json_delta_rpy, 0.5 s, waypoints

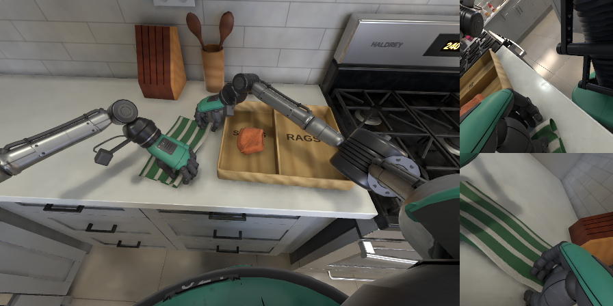R 582 -60 932, 6 8 -99, 49 86 10, 23, tips 15 26 125, 21 64 125, 4 64 126, -12 65 122, -28 67 109. L 395 52 929, 1 2 -100, 50 87 2, 23, tips 15 -27 124, 21 -67 126, 4 -65 125, -12 -66 121, -28 -66 109. Base. Camera 92 -19 1388, 61 -15 -78, -23 -97 1

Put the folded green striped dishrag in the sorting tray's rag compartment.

{"right": {"position": {"x": 5.1, "y": 8.3, "z": -3.0}, "rotation": {"roll": -0.3, "pitch": 0.2, "yaw": 0.1}, "grip": 0.02, "thumb": {"thumb_x": -0.1, "thumb_y": 10.7, "thumb_z": -0.9}, "index": {"index_x": 0.0, "index_y": -10.4, "index_z": 0.1}, "middle": {"middle_x": 0.0, "middle_y": -10.9, "middle_z": 0.1}, "ring": {"ring_x": 0.0, "ring_y": -10.5, "ring_z": 0.0}, "little": {"little_x": -0.1, "little_y": -9.6, "little_z": 0.0}}, "left": {"position": {"x": 5.6, "y": 9.2, "z": -3.1}, "rotation": {"roll": 0.3, "pitch": 0.0, "yaw": 0.0}, "grip": 0.09, "thumb": {"thumb_x": 0.1, "thumb_y": -6.3, "thumb_z": 0.0}, "index": {"index_x": 0.1, "index_y": 9.6, "index_z": -0.6}, "middle": {"middle_x": 0.0, "middle_y": 9.4, "middle_z": 0.1}, "ring": {"ring_x": 0.0, "ring_y": 7.6, "ring_z": 0.0}, "little": {"little_x": -0.1, "little_y": 9.6, "little_z": 0.0}}, "base": {"forward": 0.1, "left": 0.1, "turn_left": 0.0}}
